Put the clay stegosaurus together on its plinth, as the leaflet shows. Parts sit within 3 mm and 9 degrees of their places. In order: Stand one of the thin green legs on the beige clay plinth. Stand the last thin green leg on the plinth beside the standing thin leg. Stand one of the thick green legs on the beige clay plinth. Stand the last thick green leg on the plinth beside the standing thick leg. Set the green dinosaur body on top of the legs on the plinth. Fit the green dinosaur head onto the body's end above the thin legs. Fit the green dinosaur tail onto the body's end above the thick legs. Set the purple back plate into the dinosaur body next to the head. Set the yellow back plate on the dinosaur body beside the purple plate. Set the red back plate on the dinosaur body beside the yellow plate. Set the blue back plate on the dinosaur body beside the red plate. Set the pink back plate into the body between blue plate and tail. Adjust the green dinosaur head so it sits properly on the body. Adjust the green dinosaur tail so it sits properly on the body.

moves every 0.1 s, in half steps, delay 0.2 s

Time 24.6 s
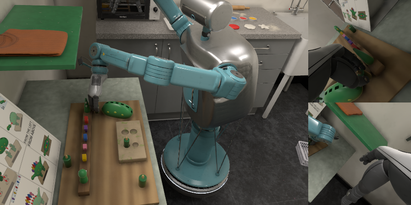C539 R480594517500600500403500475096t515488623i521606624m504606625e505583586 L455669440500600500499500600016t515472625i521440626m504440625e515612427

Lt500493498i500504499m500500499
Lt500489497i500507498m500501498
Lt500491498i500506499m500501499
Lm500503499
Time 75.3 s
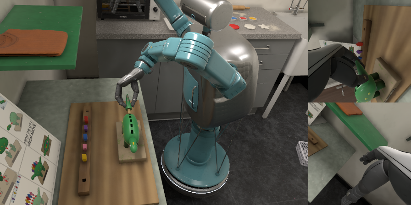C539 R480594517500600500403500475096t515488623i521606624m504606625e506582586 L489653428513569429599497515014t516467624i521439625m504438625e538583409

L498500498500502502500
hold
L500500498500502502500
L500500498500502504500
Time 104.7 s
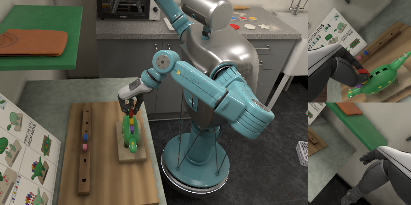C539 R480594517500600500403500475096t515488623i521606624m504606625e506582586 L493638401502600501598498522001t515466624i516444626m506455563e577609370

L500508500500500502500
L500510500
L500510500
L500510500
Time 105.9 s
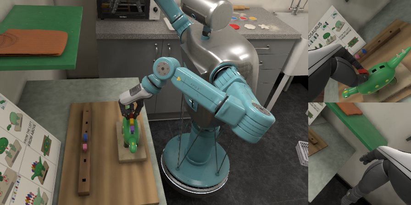C539 R480594517500600500403500475096t515488623i521606624m504606625e506582586 L493643401501600501598499522001t515466624i516444626m506455563e578612369

Lt500491497i502511496
Lt500497499i501504499
Lt500501500i500499500
hold
Lt500501500i499498500
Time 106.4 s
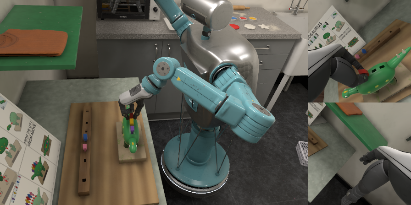C539 R480594517500600500403500475096t515488623i521606624m504606625e506582586 L493643401501600501598499522002t515467624i516444626m506455563e578612369

Lt500502500i499498500
Lt500506500i499493499m500500502
Lt500510500i499488499
Lt500507500i499490499m500501507
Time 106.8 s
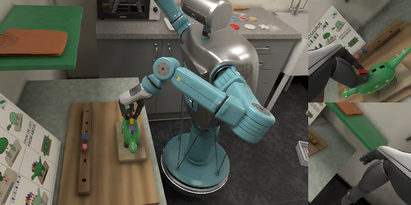C539 R480594517500600500403500475096t515488623i521606624m504606625e506582586 L493643401501600501598499522005t515469624i516441626m506455563e578612369

Lt500502500i500494500m500501504
L500498500m500501507
L500486500t500499500m500500505
L496470498m500500505
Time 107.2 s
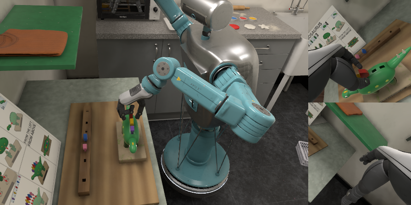C539 R480594517500600500403500475096t515488623i521606624m504606625e506582586 L493643401501600501598499522017t515476624i515430625m506456568e578612369

L480454497e482472511
L460452496e469462517
L432480491
L413514487498500502500
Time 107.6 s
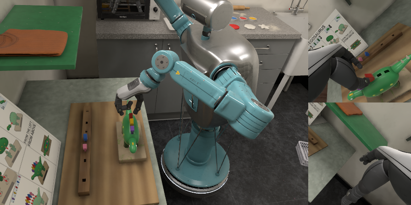C539 R480594517500600500403500475096t515488623i521606624m504606625e506582586 L490636400501600501598499522017t515476624i515430625m506457574e576609370

L405532488
L403536488
L405540488e429500529
L411546487e435506528
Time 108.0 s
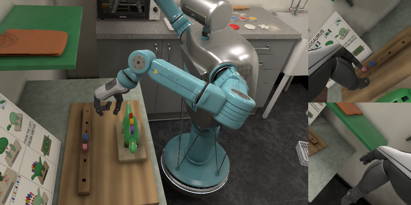C539 R480594517500600500403500475096t515488623i521606624m504606625e506583586 L472638398501600501598499522017t515476624i515430625m506457574e564605375

L432558491e451516520
L454570494
L476562497
L490544498
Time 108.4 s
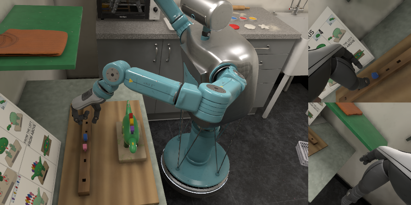C539 R480594517500600500403500475096t515488623i521606624m504606625e506582586 L456649396501600501598499522017t515476624i515430625m506457574e550606380

L498522500
L500508500
hold
hold
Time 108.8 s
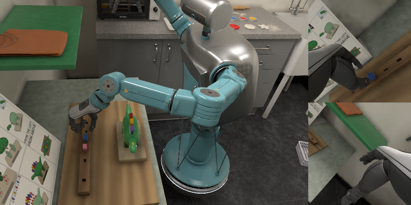C539 R480594517500600500403500475096t515488623i521606624m504606625e506582586 L454657396500600500598500522017t515476624i515430625m506457574e548610380

L500518500t500498500i500502500
L500534500t500496500i500504500
L500544500i500504500
L500540500498500502500t500496500i500504500
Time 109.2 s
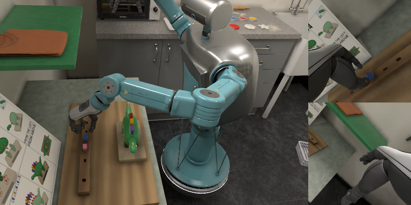C539 R480594517500600500403500475096t515488623i521606624m504606625e506582586 L454659396500600500598500522016t515475624i515431625m506457574e548611380

L502526500t500497500i500504500
L502510502500500500500t500497500i500505500
Lt500497500i500505500
Lt500497500i500505500
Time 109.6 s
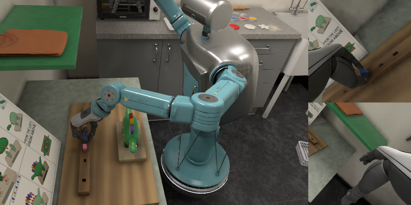C539 R480594517500600500403500475096t515488623i521606624m504606625e506582586 L454666396499600499598501522009t515470624i515436625m506457574e548614379

Lt500497500i501505500
Lt500496500i501505500
Li501505500
Lt500498500i500503499
